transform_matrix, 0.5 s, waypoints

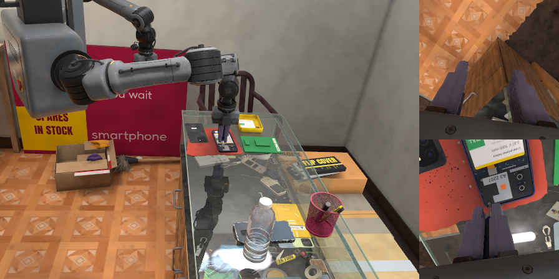R 531 -286 1020, 0 0 -100, 87 -50 0, 9. L 475 252 1061, 0 -1 -100, 100 0 0, 50. Base. Camera -258 -1244 1723, 52 69 -50, 82 -56 9
right matrix: 0.502 0.865 0.002 0.531 0.865 -0.502 -0.002 -0.286 -0.001 0.003 -1.000 1.020; gripper: 0.009
left matrix: -0.002 1.000 0.000 0.475 1.000 0.002 -0.007 0.252 -0.007 0.000 -1.000 1.061; gripper: 0.050
base: 0.000 0.000 0.000

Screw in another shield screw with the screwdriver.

right matrix: 0.989 -0.146 -0.001 0.532 -0.146 -0.989 -0.002 -0.289 0.000 0.002 -1.000 1.018; gripper: 0.000
left matrix: -0.002 1.000 0.000 0.474 1.000 0.002 -0.007 0.253 -0.007 0.000 -1.000 1.061
